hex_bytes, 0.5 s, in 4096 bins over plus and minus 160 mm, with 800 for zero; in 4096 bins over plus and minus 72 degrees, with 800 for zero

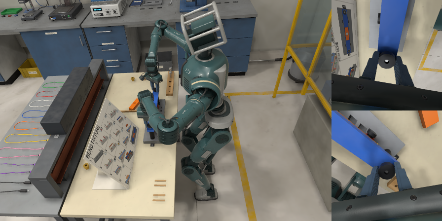R -153 965 1275, 0 100 0, -77 1 64, 31. L -172 965 946, 0 100 0, 99 0 -15, 31. Base. Camera 1099, -6 67 74, 100 9 0

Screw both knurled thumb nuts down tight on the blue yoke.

803805803804800E53FF67FE7FF804802800E59FF6800800800
